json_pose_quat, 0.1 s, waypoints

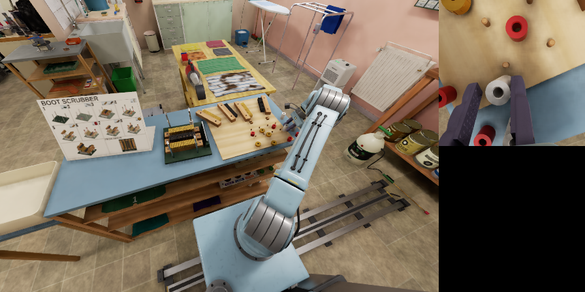R 502 -417 45, 14 53 -84, 97 -26 0, 33. Base. Head -19 52. Camera 11 160 665, 59 -20 -78, -32 -95 0
{"arm": {"position": [0.502, -0.417, 0.045], "rotation": [0.174, -0.760, -0.585, -0.225], "gripper": 0.033}, "base": [0.000, 0.000, 0.000], "head": [-0.328, 0.901]}

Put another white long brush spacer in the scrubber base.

{"base": [0.000, 0.001, 0.000], "head": [-0.339, 0.896]}
